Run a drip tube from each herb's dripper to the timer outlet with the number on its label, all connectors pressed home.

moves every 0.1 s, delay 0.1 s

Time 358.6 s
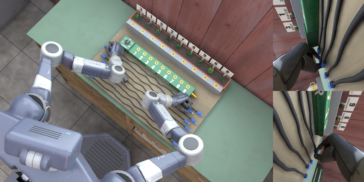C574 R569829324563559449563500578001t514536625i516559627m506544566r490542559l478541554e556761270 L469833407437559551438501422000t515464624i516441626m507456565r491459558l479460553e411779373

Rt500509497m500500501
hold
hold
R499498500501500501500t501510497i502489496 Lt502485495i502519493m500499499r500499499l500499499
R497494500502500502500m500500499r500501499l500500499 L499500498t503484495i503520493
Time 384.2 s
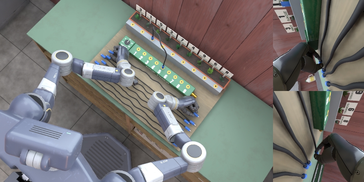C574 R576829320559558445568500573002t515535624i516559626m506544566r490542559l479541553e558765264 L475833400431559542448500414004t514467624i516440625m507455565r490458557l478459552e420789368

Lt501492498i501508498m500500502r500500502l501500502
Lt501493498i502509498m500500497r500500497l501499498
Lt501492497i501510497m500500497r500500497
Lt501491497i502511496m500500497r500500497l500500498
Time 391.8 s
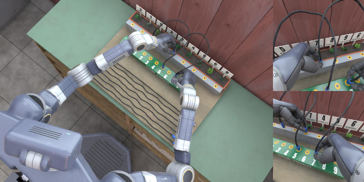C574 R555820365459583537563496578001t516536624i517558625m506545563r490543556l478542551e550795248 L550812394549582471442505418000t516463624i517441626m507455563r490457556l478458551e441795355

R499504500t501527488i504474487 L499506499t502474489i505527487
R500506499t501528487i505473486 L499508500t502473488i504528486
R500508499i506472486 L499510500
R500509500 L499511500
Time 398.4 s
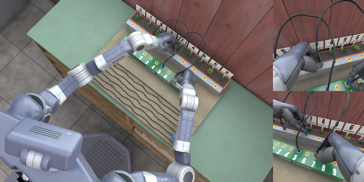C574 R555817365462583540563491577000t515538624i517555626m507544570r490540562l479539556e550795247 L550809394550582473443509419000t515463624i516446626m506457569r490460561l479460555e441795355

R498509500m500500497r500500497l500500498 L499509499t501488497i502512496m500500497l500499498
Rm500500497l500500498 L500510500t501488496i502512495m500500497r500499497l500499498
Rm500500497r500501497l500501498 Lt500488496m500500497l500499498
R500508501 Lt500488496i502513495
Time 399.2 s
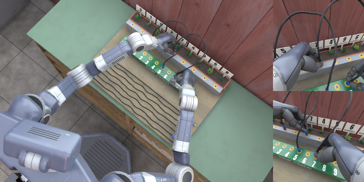C574 R555817365462583541563490577000t516539624i517555625m507544563r490541557l478541552e550796247 L550810394551582474443509419000t517463624i518446626m506455563r490458556l478458551e441796355

R500510499e500500498 L499512500
R500514499r500502499 L499516500
R501518499 L499521501
R501522500 L499526502
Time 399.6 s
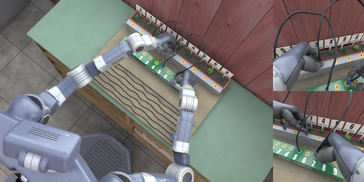C574 R555818365462583542563490577000t518539624i517555626m507545562r490542556l478541551e550795247 L550810394552582474443510419000t518462624i518445626m506455563r490457556l478458551e441796355

R501524501 L499528502e497505498
Lt497491497i500511496e497504499
Lt496493498i499509497m500500501r500501502l500500501
L500523501m500500502l501501502
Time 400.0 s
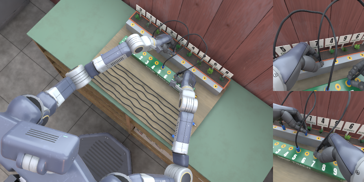C574 R556819365463582543563488577000t520541623i517557626m507545562r490543556l478541551e549796247 L550812394553581474443511419000t519462624i517445626m506455563r490457556l478458551e440797355

R499522500
Lm500500503r500501502l501501502
hold
hold
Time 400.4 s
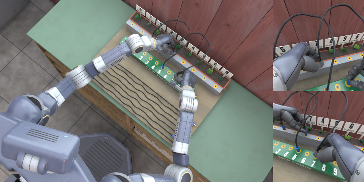C574 R556819365463582543563488577000t520541623i517557626m507545562r490543556l478541551e549796247 L550812394553581474443512419000t519462624i516445626m506456566r490458558l479460553e440797355

hold
R499522499
hold
R499524499
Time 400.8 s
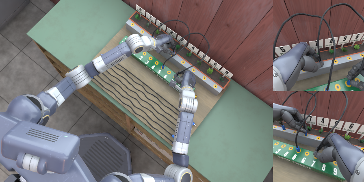C574 R556819365463582543563488577000t520542623i517557626m507545562r490543556l478541551e549797247 L550812394553581474443511419000t519462624i516445626m506455567r490458559l479460554e440797355

R499526499
hold
hold
R498526499
hold
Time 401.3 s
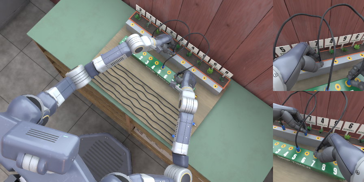C574 R556819364463582544563487577000t520542623i517558626m507545562r490543556l478541551e549797246 L550812394553581474443512419000t519462624i516445626m506455567r490458559l479460554e440797355

R498528499t496506498i501487496
R498529499t495504499i500489497m500499502r500499501l501500501
Rm500499503r500499502l501499502
hold
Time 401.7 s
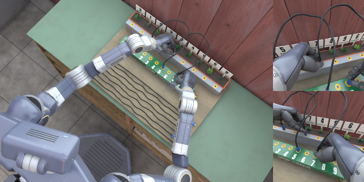C574 R556819364463582545563487576000t521543623i518559626m507545563r490543556l478541551e549797246 L550812394553581474443511419000t519462624i516445626m506455567r490458559l479460554e440797355

Ri501485495m500500502r500500502l500499502
Rt492506499i503482495l500500501
Rt496510497i503482495m499500500r499500500l500501500
Rt496512496i503482494m500500499r500500499l500501499
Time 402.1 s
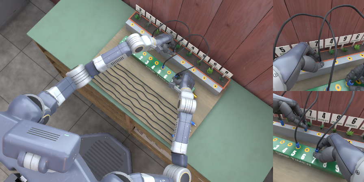C574 R555824364462583541563490577000t520538625i515560627m507544566r490542559l478540553e548799246 L550812394553581474443511419000t519463624i516446626m506455567r490458559l479460554e440797355

Rt497509497i501487496 L499523500m500501501r500500501
R500506501t499502499i500496499l500499500 L499521500t497495498i501504498m500500502r500500502l500500502
R500504501t500499500i500501500m500500501r500500501l500499501 L500519500t496500499i500497499m500501504r500501505l500501504
R500502502t500498500i500503500 L500515499t496504500i499494500m500501504r500501505
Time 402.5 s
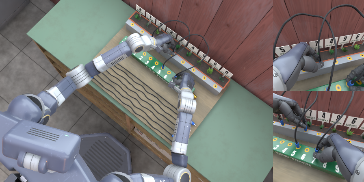C574 R555824364462583541563490577000t520537625i515560627m507544565r490542558l478541552e548798246 L550812394552581474443511419000t519463624i516446626m506456568r490458560l479460554e440796355

R499499502t500497500i500504500 L500509499t495504500i498493500m500501504r500501505l500500503
R500494501t500496500i500506500 L500503499t494503501i498495501m500500503r500500502l500500502
R501488497t497497499i500503499m500499503r500500502l501500502 L500489498i500498500m500500502r500500501
R505479491500500499500t495499499i499499499m500499505r500500503 L496485499m500500502
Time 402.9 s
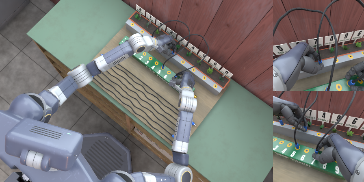C574 R556824365462584540563492577006t520532625i516564627m507544566r490542559l478540553e549798246 L551814394549583473442508419006t515469625i515439625m506457573r490460566l478460558e440796355

R509473487499500499500t495500499i500497499m500500505r500501504e510486494 L492484501i500501500
R513467484498500498500t497501500m499500505r500500502l500500502e513481493 L488480504t501499499
R516462482498500498500t499501500i500498499m499500502r500500502e514479492 L484474507501500501500
R518458480498500498500m500500502l500500502 L479466510501500502500t501499500
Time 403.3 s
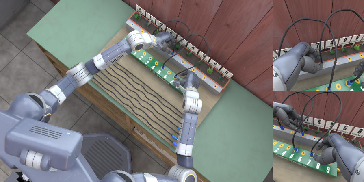C574 R560812360464585539563491577006t515532624i516563626m507544572r490543562l479540556e553792244 L548807395550583473443508419005t514468625i515439626m506457574r490460566l478461559e439795357

R518457479497500497500i500499500r500500502l500500502 L476461512501500503500
R517456479497500496500m500500502r500499501 L474457513503500504500
R517456480496500496500r500499501e512470495 L473456513504500506500e495474517
R517457480494500494500r500499501e513465497 L474455512505500508500e497468518
